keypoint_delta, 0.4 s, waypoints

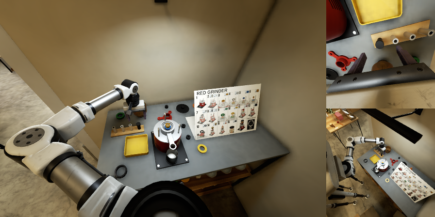R -160 532 472, 0 100 0, -98 0 -19, 86. Base. Head 4 44. Camera 632, 0 69 72, 100 0 0

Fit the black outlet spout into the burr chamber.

R501503498461500493539501509 B501500500 E496501
